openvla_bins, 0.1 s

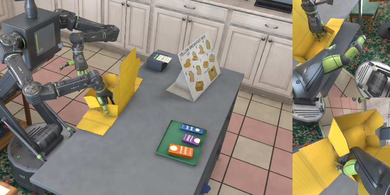R -208 72 1763, 30 94 17, 2 -18 98, 0, tips 17 39 125, 21 53 119, 6 48 108, -16 127 112, -30 108 100. L -415 -121 1920, -35 70 63, -53 -70 48, 91, tips 116 -43 47, 27 -145 95, 4 -153 102, -18 -145 97, -38 -123 85. Base. Camera 1946, 8 -81 -58

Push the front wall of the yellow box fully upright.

128 128 128 128 128 128 0 128 128 128 128 128 128 128 128 128 128 128 128 128 128 128 133 138 128 117 125 120 240 128 128 128 128 128 128 128 128 128 128 128 128 128 128 128 128 128 128
